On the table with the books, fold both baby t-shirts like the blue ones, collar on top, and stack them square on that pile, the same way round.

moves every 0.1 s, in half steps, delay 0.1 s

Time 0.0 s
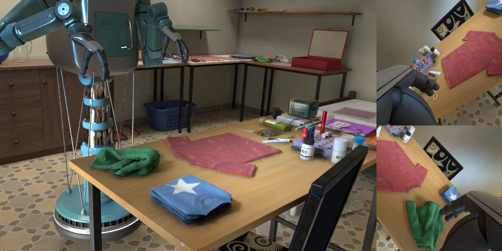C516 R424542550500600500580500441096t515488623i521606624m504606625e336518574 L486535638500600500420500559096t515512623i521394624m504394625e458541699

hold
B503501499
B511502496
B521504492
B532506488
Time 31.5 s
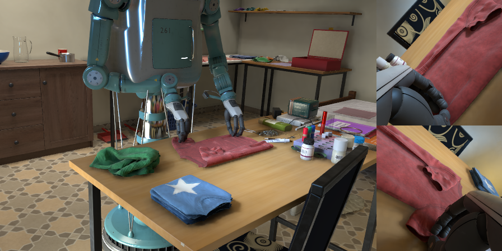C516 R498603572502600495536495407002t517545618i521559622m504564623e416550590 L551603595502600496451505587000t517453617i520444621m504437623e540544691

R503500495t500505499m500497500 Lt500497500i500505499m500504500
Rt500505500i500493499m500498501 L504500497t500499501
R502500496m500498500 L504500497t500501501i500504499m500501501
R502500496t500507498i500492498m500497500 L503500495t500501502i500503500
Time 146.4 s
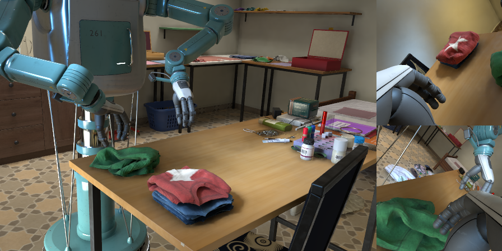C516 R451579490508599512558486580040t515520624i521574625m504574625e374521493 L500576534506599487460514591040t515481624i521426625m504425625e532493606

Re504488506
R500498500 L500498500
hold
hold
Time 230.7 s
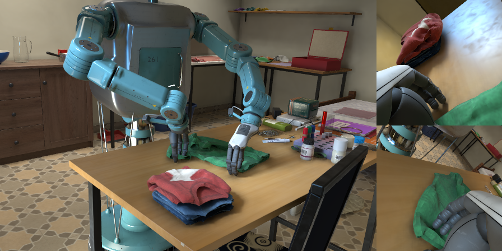C516 R497603526501600501529499596034t515524624i521572625m504573625e430525499 L542603505500600500547500588036t515479624i521428625m504426625e550527590

R499506502t500496501i500500501m500499501
R501504503t500500501i500499501m500500501 L503504504i500504500m500505500
Rt500499501i500501501m500500501 L503504504t500497500m500504500
R500506504t500503501i500497501m500496501 L503504504i500504500m500505500
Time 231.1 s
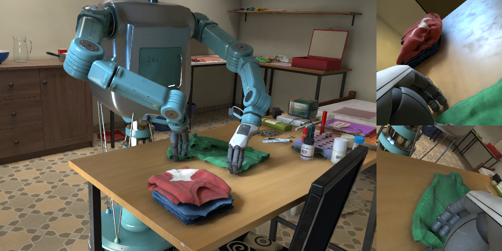C516 R497603526501600501529499596026t516527624i521567625m504569625e430525499 L543603506500600500547500588029t515476624i521432625m504431625e551527591

R500506504 L503504504t500497500
R500506504t499504500i500497501m500496501 L503504504t500497500i500504500m500504500
Rt500506499i500498500m500499500
R499506502t501516495i500492497m500495498 L501504503t500497500i500504500m500504500
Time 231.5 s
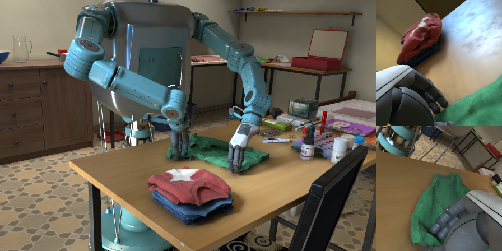C516 R498603527501600501529499596019t515529625i521562625m504565625e430525499 L543603506500600500547500588021t515473624i521436625m504436625e552527591

R499506502t502523492i500486495m500492497 L503504504
R501506503t502523490i499485494m500492497 L503504504t500497500i500504500m500504500
R501504503t502519492i499487495m500494498 L502504505t500497501
R501504503t503519491i499486494m500496498 Li500504500m500504500
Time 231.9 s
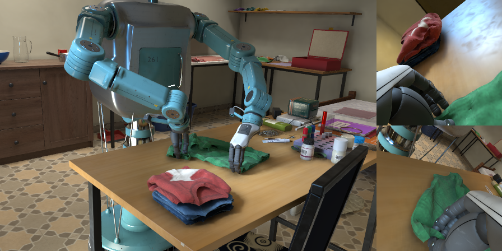C516 R498603528500600500529500596000t515543621i521556623m504558623e431525499 L544603507500600500547500588015t516470624i521440625m504441625e554526592

R500502504t503519491m500496499 L503504504t500496500
R502504505t503520491i499484494m500495499 L503506504t500495500i500505500m500505500
L502506505t500495500i500505500m500505500
R500504504t503521490i499483493m501495498 Lt499495500i500505500m500505500
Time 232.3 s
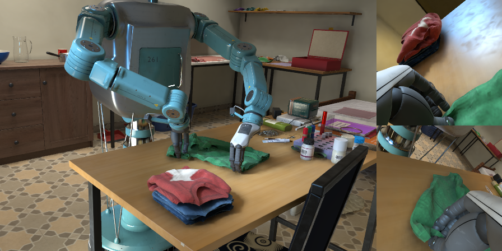C516 R498603528500600500529500596000t516543621i521556624m504556623e431525499 L544603507500600500547500588008t516467624i521444626m504444625e554526592

R501504503t503522490i500482493m501495498 Lt500495500i500506500m500505500
Lt500494500i500506499m500505500
Rm500494498 Lt500494500m500505500
Rt503522489m500493498 Lt501486496i499510497m501505498
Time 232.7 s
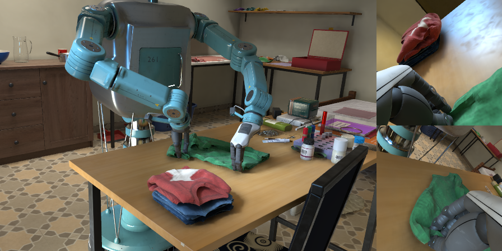C516 R498603529500600500529500596000t516544622i526553624m505556623e431525499 L544603508500600500547500588000t515464625i521449626m504450626e555526593

Rt503522489 Lt502474489i498517492m501509495
Rm500493497 Lt504465483i496523488m501512493
Rm500493497
hold
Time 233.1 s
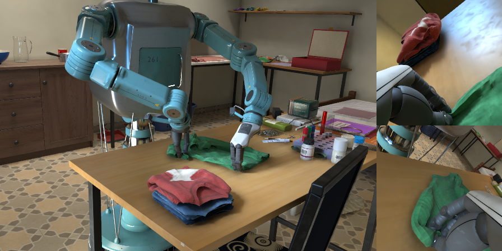C516 R498603529500600500529500596000t515545621i527552624m504555624e431525499 L544603508500600500547500588000t516462625i522451625m506452626e555526593

hold
R500500500 L499504502
R501494503497502501500 L501500503499502502500
R504486506495506502500 L503496504496502503500
R505478507495508502500e499478493 L503492504495504502500
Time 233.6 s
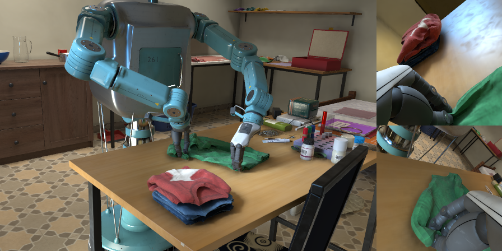C516 R498602529500600498531502595000t514546621i527551624m504556624e431524498 L544603508499600499548501588000t516462625i522451625m506452626e556526594

R508472511495510502500e502474492 L503486504495504502500
R508472511495512502500e504474493 L503484504496504504500
R509474513495514502500 L504486504496504504500
R509478513496512503500 L504490504494504504500
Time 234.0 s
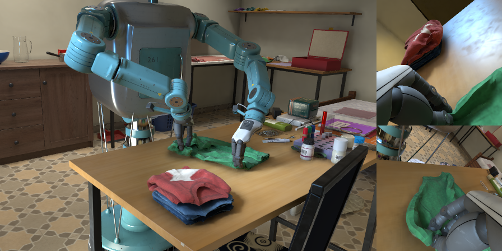C516 R500596532498600494539506592000t514546621i527551624m504556624e431518497 L545600509497600495550505586000t516462625i522451625m506452626e559526596

R513480515496512503500 L506492505494504504500
R513482518495514502500 L508492506494504504500
R516482521494516504500 L507494508494506504500
R518484527494516504500 L508494511494506504500
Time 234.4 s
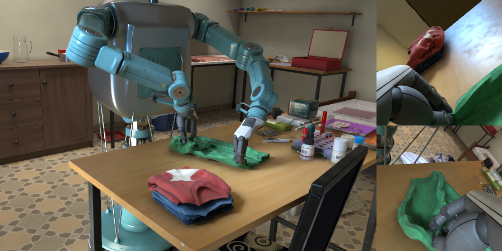C516 R502593534496600492547509588000t514546621i527551624m504556624e433516497 L546598510495599491553510584000t516462625i522451625m506452626e561526598

R521484526494516504500 L509494513496504504500
R519486525494516504500 L512494513496504504500
R519486525496516504500 L508496511496504504500
R515490523496514503500e527482504 L507496508496504503500
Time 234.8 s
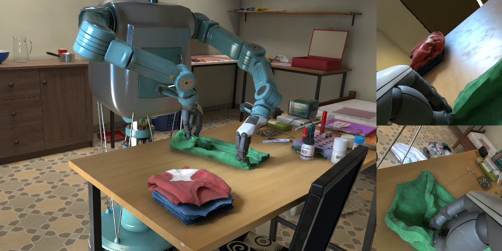C516 R507589540491599488557515580000t514546621i527551624m504556624e440512497 L548597512491599487555515582000t516462625i522451625m506452626e564528603

R512492517497510501500m501492497 L505498507496504503500
R506496510497506501500 L504498504
R504498504499504502500
hold
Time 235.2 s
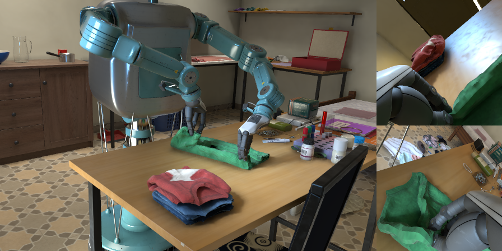C516 R508588543489598486562517577000t514546621i527551624m504556624e443509498 L549596513490598486557517581000t516462625i522451625m506452626e565528604

Rt504522489i493486494
hold
Ri494485493
Ri497483492m501491496
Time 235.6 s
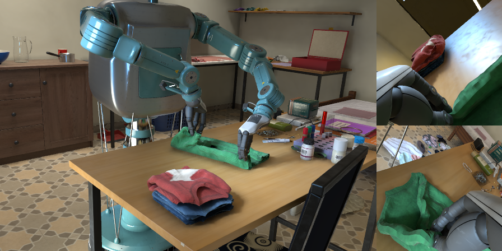C516 R509588543489598486562517577000t512546621i522553624m504556625e443509498 L549596513490598486557517581000t516462625i522451625m506452626e565528604

hold
hold
R503500504500502500500i501481491 L501502503497500501500
R507500508497504501500t509523489m501488494 L503502504497502501500
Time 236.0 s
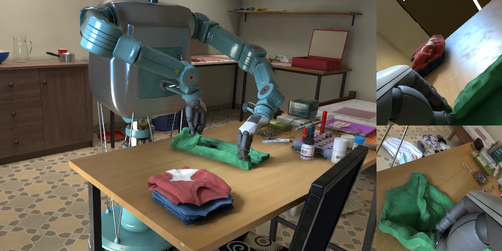C516 R509588543489598487562517576000t509545621i518554625m504558626e443509498 L549596513490598485557518581000t516462625i522451625m506452626e565528604

R513502513496508503500 L505502507496502503500
R516504517496510503500 L507500508496504504500
R518504522496514504500 L508502511493504505500i496522489
R519506525495514506500 L510502512493504505500
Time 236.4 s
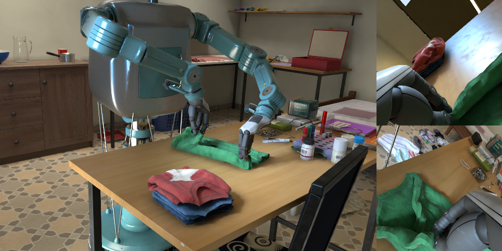C516 R512589547486598485567521571000t510545622i520553625m504558626e448509500 L550597515487598482558522578000t516462625i522451625m506452626e566531607

R521506524495514506500 L510502512493504505500
R521506524496514504500 L508502511493504505500
R520506523494514504500 L508504511494502504500
R519506521496512503500 L507502508496500504500
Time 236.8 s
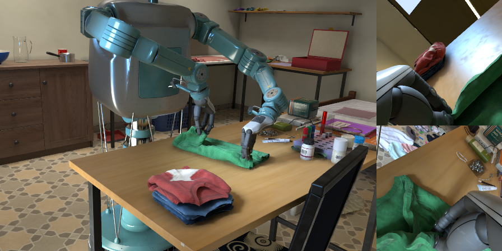C516 R516590552480596483573526563000t510545622i520553625m504558626e456510504 L552597517483596478559528576000t515462625i521452625m506452626e567533610

R515508519496512503500 L505504507496500504500
R513510515496510503500 L506504505496500504500
R513514515496510504500e527502518 L505506507496500504500
R514516516498510504500e527504518 L505508507494500504500
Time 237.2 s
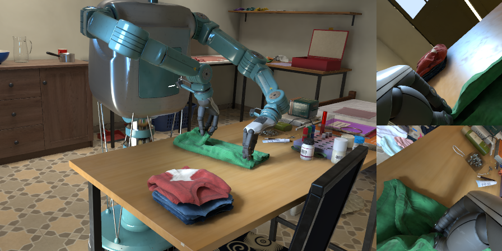C516 R519592555476595482577530556000t510545622i520553625m504558626e461511507 L553598518480595475558532575000t515462625i521452625m506453626e567535612

R515516514498510504500 L505510507495500502500
R513516513498508504500 L504508504496500503500
R510514512496508503500 L503506504496500503500
R507514508496506503500 L503506504496500503500
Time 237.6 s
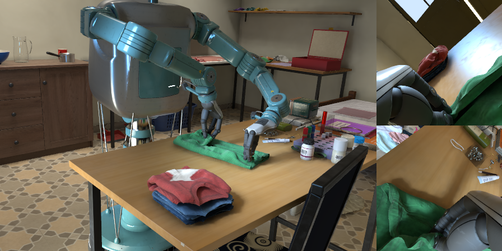C516 R521595558472594482580533551000t510545622i520553625m504558626e466513510 L554599519478593471557536574000t515462625i521451625m506453626e567538613

R505510507499504502500 L501506503
R504506504 L502504501499500502500
L500502500
hold
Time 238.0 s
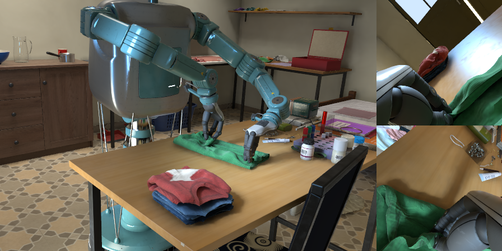C516 R522597559471594482580534549000t510545622i520553625m504558626e467514512 L554600520477593470557538573000t515462625i521452625m506453626e566539613

hold
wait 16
R500500500500502500500
R502500501499502502500
R504502504499502502500 L501500503
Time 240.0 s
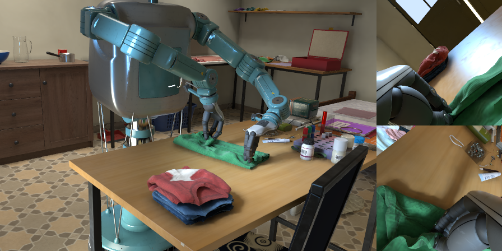C516 R522597559471594482580534548000t510545622i520553625m504558626e468514512 L554600519477593470557537573000t515461625i521452625m506453625e566539613

R507502508499504502500
R509502509499506502500 L503500504
R511502510498508504500 L503500504
R511502510498506504500
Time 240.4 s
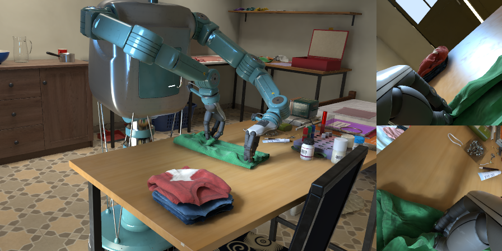C516 R524597561468593482582536545000t510545622i520553625m504558626e470514514 L554600520477593470557537573000t515461625i521452625m506454625e566539614

R510500507499506502500 L502500501
R506500505 L502500501
hold
hold
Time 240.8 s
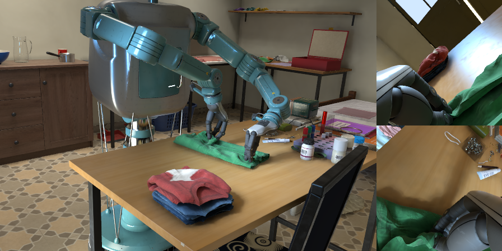C516 R525597562467593483582537543000t510545622i520553625m504558626e472515516 L555600521477593470557537573000t515462625i521452625m506454625e567539614

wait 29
R498500499 L500500500501500498500
R497500496502500496500t507518492i499485493m500490495 L501498503504500497500t503471487i497517491m499508495
R494500495504500493500t506505498i500495497m500495497 L503498504507500495500t502487495i499503498m498498499
R492502494504500491500t505493502i501503500m500499499 L503498504508500493500t500495499i499498500m498496500
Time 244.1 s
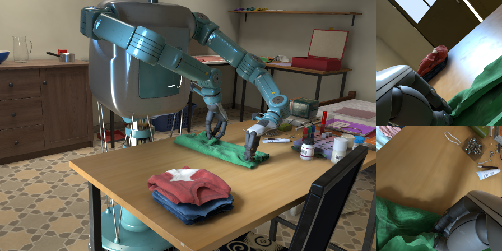C516 R525597562469594484583535543000t510545622i519553625m504558626e470515514 L555600521478593472557535574000t515461625i522452625m506453625e567537614

R494502495505500489500t506488503i502507501m500502500 L503498504508500493500t500503499i499491500m499489500
R495500497505500489500t506488503i501506501m500501500 L504496504510500494500t500501500i499495500m499493501
R498498499505500489500t503488502i501508501m500506500 L504498504510500494500t501507499i500490499m499489500
R502498501504500491500t500496501i500502500m500502500 L504498504507500495500t501503500i500496500m500497500
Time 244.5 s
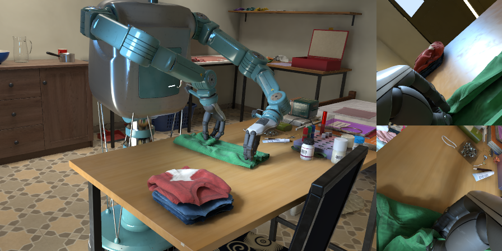C516 R524597561476596487585527544011t516534624i521560625m504559626e465516511 L556599522483596478559528576003t515462624i521444625m504444625e569534614

R503500504504500491500t499495500i500506500m500507500 L504498504507500495500t500507500i500493500m500494500
R504500506504500491500t499500500i500501500m500502500 L504496504507500495500t500503500i500498500m500498500
R504498506504500491500t499495500i500506500m500507500 L504496504507500495500t500507500i500494500m500493500
R506498505504500491500t500499500i500501500m500501500 L504498506505502494500t500503500i500498500m500498500
